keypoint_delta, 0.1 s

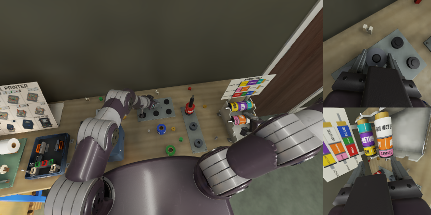R 437 730 371, -6 64 77, 11 77 -63, 74. L -50 876 595, 38 76 53, 81 1 -59, 57. Base. Camera 902, 0 85 53, 100 0 0

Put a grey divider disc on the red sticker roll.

R500500500500500500500500500 L502488500496498502504499497 B500500500
